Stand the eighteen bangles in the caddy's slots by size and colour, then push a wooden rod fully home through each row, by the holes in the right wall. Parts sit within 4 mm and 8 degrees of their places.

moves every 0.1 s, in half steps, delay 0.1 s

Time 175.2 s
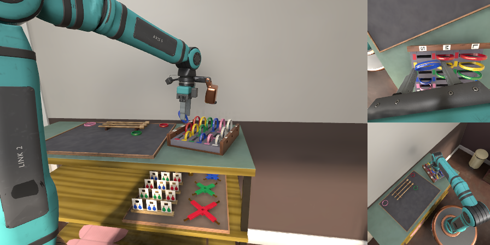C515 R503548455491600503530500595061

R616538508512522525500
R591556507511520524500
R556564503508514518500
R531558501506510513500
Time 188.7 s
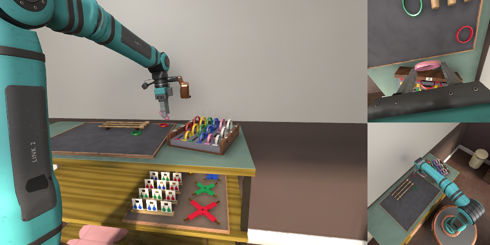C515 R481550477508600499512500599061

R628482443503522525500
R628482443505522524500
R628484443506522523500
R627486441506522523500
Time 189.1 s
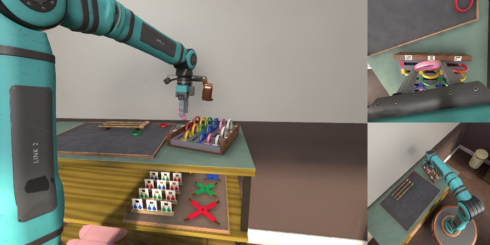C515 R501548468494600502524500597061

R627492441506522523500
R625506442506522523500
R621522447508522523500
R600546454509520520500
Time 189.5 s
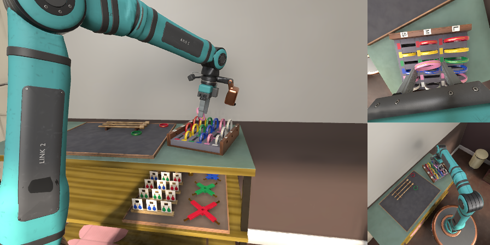C515 R521547459481598507536500593061

R576560465508518518500
R545564477507514515500
R523556487504510509500
R508536494
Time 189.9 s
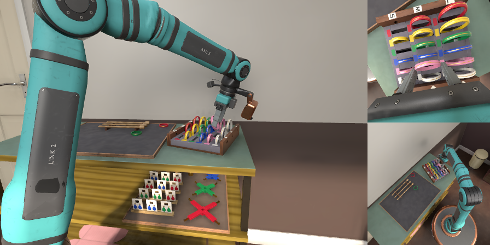C515 R534557454472595514545500590061

hold
hold
hold
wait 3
R495498498
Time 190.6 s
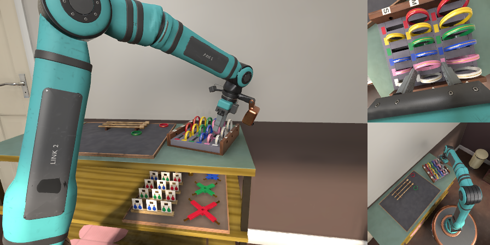C515 R534560453471595515546500589061

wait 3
R499496498
hold
hold
R497498499
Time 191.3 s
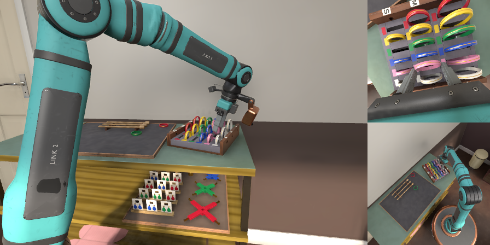C515 R534560453471595515546500589061

R496500500
R492502502
R490504502
R490504502
R490504502
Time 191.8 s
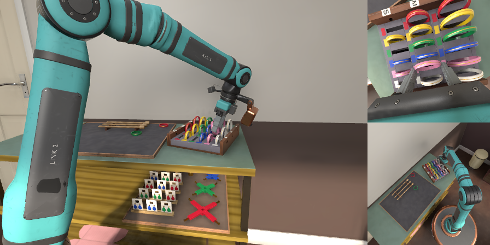C515 R533561454471595515546500589061

R492504502
R496504500
R501504497498500496500
R507502492495500489500
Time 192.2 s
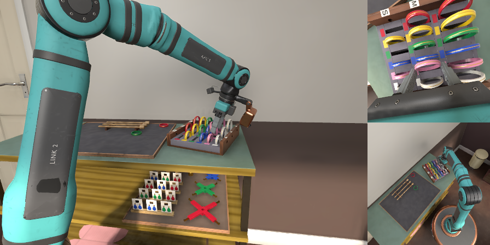C515 R532562454471595515546500589061

R513502490491500480500
R515500489487500473500
R514502491486500469500
R508506494487500471500
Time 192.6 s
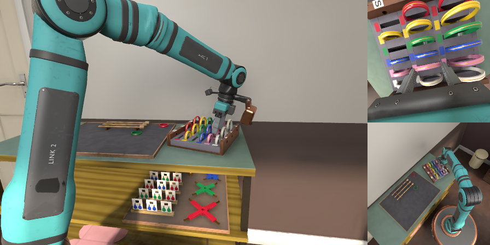C515 R534563453481598510546500589061

R505510496488500475500
R501512497490500478500
R501510497490500478500
R499508498492500484500
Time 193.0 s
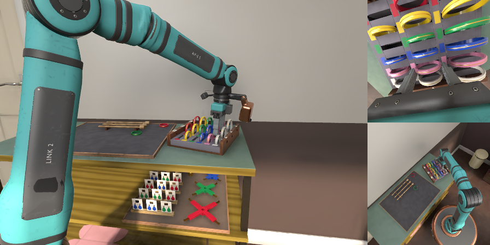C515 R535565453494600503546500589061

hold
hold
hold
R499496498500500500507
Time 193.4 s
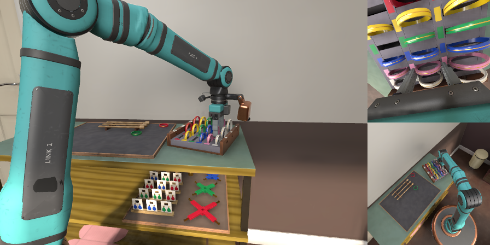C515 R535566453500600500546500589061

hold
hold
R499492498499496498500
R499484498499490498500
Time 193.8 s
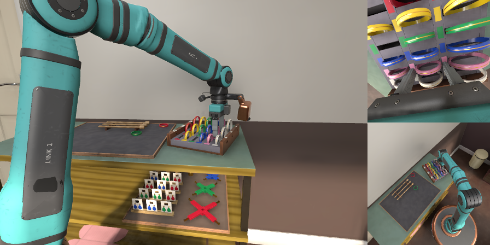C515 R535566453500600500546500589068

R497472499498480496500
R496462502497470495500
R495454503496460491500
R495452504498454490500
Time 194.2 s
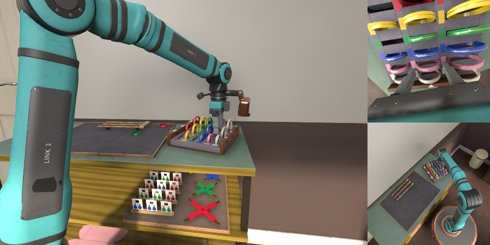C515 R535562453502600499536500593068

R494452507499452487500
R491452509499450487492
R488454512499450487500
R484454514499450489500
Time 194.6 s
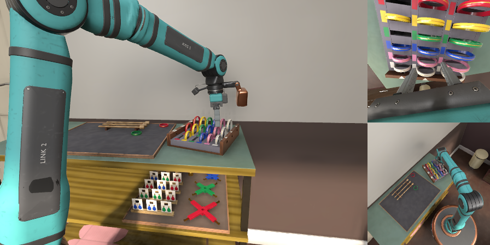C515 R534555454509600499510500600060

R483458516501450488500
R478460519503450488500
R472462521503450488500
R470466525505450487500
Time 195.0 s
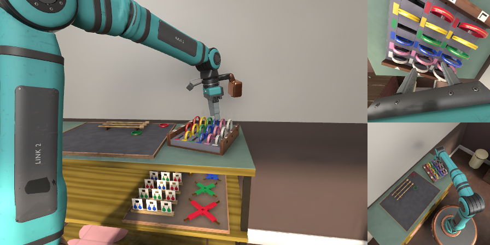C515 R532549457515599503482500598060

R467474528505450487500
R464480532506450489500
R460484534506450489500
R459488536508450490500
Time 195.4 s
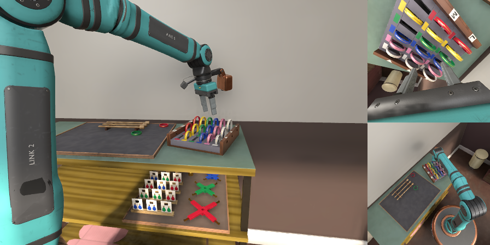C515 R527545462520597510456500590060

R458496537508450490500
R456500538510450489500
R456504538510450489500
R452506540513450490500
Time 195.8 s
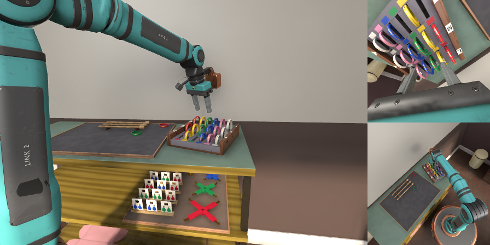C515 R520544469522596519433500574060

R452510540514452491500
R450512540516452491500
R449514541516452491500
R446516545518452492500
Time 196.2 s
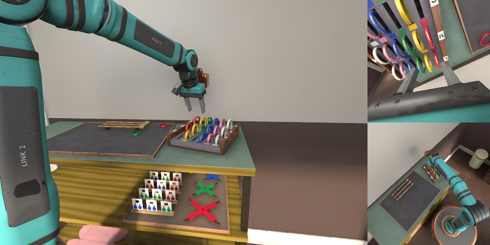C515 R513547475520593532416500554060

R442516546519452493500
R439518550521452493500
R435518554522452494500
R430520559524454495500
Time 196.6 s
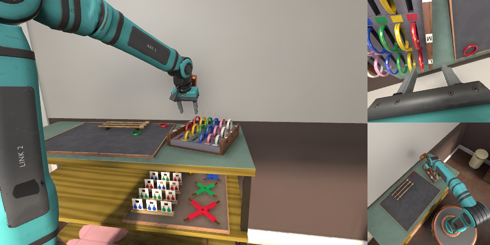C515 R504549483514588545404500529060

R422524565527456496500
R416528572530458499500
R406532578535460499500
R399534586538464500500
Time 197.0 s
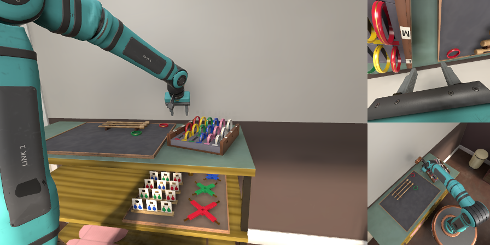C515 R492554494503580560400500505060

R399536586538470502500
R405534581535476504500
R424534564528484505500
R443528548521488503500
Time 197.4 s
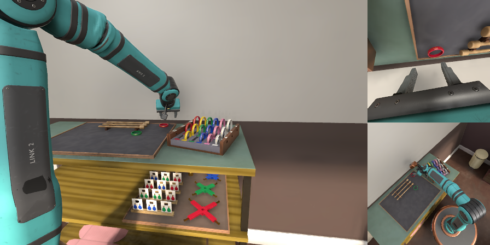C515 R477560508492567574401500489060

R462520528
R481510515
hold
hold
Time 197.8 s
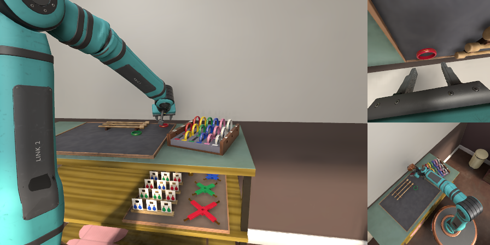C515 R471563513488562578401500485060

hold
R497516497
R497532497
R497542497
R497536499
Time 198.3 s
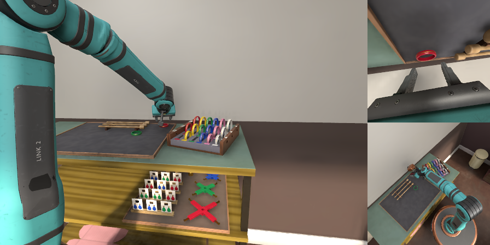C515 R471565513488562578401500485060

R499524498
R499512498
hold
hold
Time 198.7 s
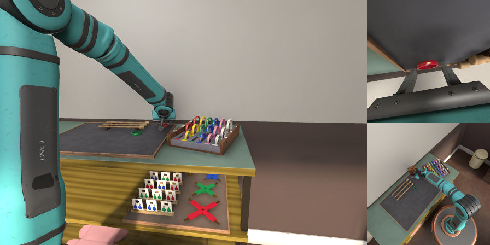C515 R471571513488562578401500485060

hold
R499498498500500500488
hold
hold
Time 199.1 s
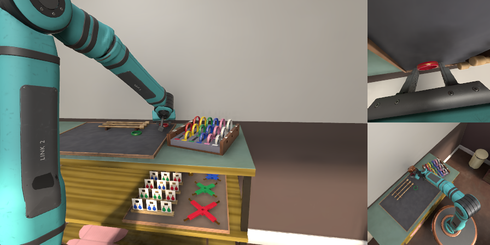C515 R471571513488562578401500485050

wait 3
R501484493498502501500
R504470485493502499500
R508456470484506499500
R515452456472510497500
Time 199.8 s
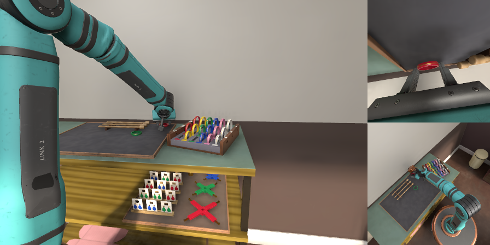C515 R471570512488562577401500485050

R524456443463516497500
R531460433458522495500
R533466428456526496500
R535470427457530498500
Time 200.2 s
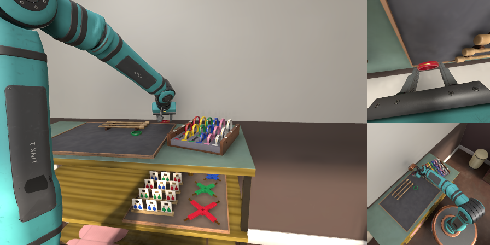C515 R474563505494575566400499492050

R534474430458534500500
R533478432461538501500
R528480436464540503500
R525480440467542504500
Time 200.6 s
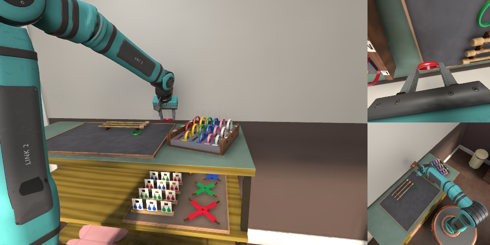C515 R479559494504588548400499509050

R524484443469544505500
R522486448472544506500
R521488451473546508500
R520488453476546511500
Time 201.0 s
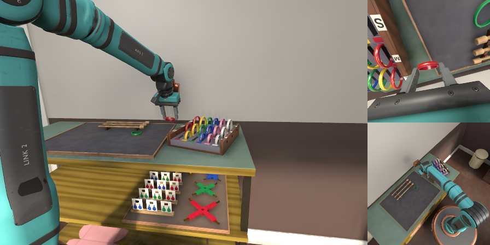C515 R484557485510595530405499533050

R518486454479548512500
R519488456481548511500
R518488457482548513500
R517490459482548513500
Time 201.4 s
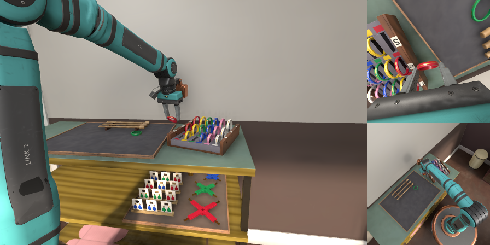C515 R487555478510598516417499556050

R515490460484548514500
R515492460484548514500
R515492460487548515500
R515494460487548515500
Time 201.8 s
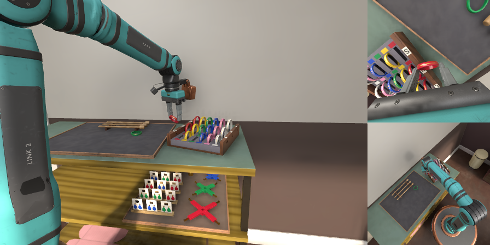C515 R489554472505600505435499576050

R514494463490548516500
R514496463491548515500
R514496463492548517500
R512498464494550516500
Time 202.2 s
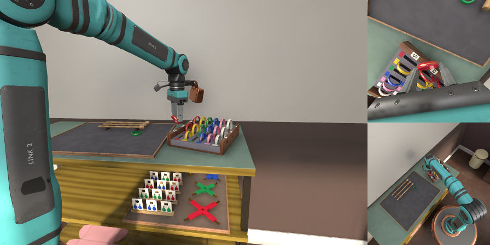C515 R492553466497600499457499590050

R512498464494550516500
R510500465496550515500
R510502465497548517500
R511504466499550516500
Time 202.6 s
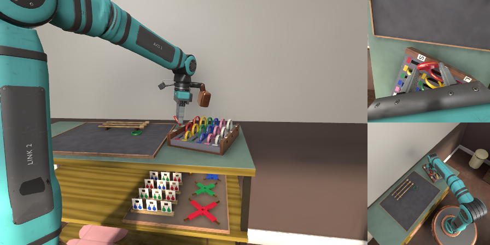C515 R494554460487599498483500599050

R511508466499550516500
R510512469500550515500
R507516472503548516500
R506518475503548516500
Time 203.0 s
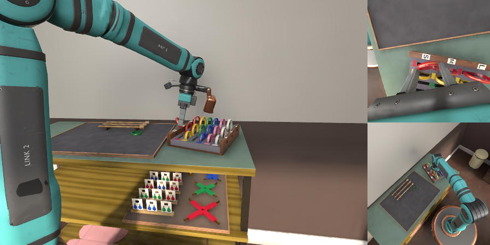C515 R496555455478598502511500599050

R504520480504544514500
R504520485503540512500
R501522488504532509500
R500522491503526507500
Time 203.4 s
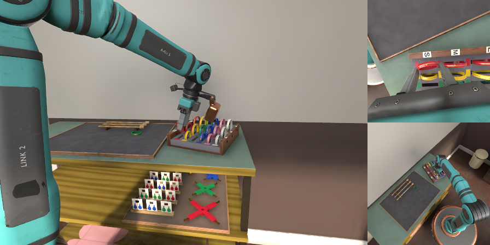C515 R497558452472595511535500594050

R499516494
hold
hold
hold
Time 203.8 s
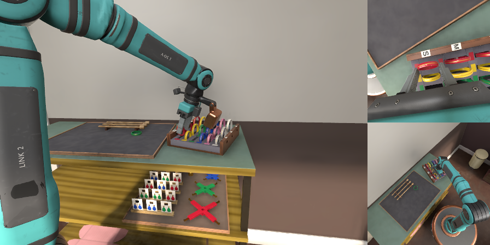C515 R497562451470594515546500589050

hold
R497498499
R494500501499500498500
R492502502
R490504502
R490504502499500498500
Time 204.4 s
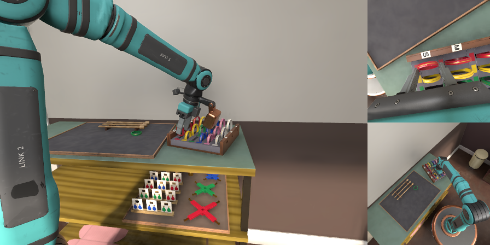C515 R496562452471595515546500589050

R492506502
R494506501
R496506500
R501504497498500496500
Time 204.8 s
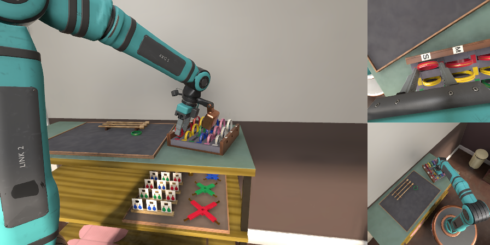C515 R495563452472595514546500589050

R506502495495500489500
R512502492491500480500
R513500490487500473500
R512502492487500471500
